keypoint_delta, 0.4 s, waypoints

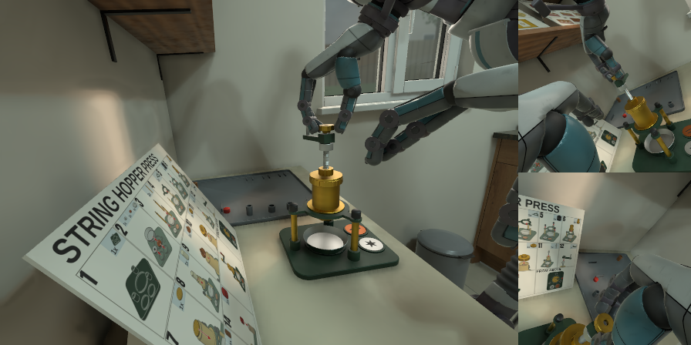R 132 55 467, 0 100 1, -80 -1 60, 27, tips 21 34 154, 34 82 155, 9 82 155. L 198 109 251, -27 89 35, 54 45 -71, 119, tips 21 14 152, 30 -130 154, 6 -130 154. Base. Camera 344, -2 30 95, 100 7 0

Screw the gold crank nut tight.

R500500503514499528486500468t500499500i500501500m500502500 L499500501501500498500503499t500500500i500500500m500500500 B500500500
